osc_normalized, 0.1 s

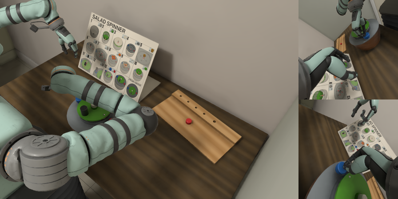R 365 51 158, 1 1 -100, 87 50 1, 0, tips 13 37 102, 14 43 103, 5 37 58. L 465 207 225, 0 0 -100, -17 99 0, 24, tips 13 -14 104, 13 -64 105, 6 -36 62. Base. Camera -8 -572 878, 54 40 -74, 62 -78 3

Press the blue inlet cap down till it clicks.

[0.000, 0.000, 0.000, 0.000, 0.000, 0.000, 1.00, 0.000, 0.000, 0.000, 0.000, 0.000, 0.000, 0.000, 0.001, -0.010, 0.000, 0.000, 0.000, 0.000, 0.000, 0.000, 0.40, 0.000, 0.000, 0.000, 0.000, 0.000, 0.000, 0.000, 0.000, 0.000, 0.000, 0.000, 0.000]
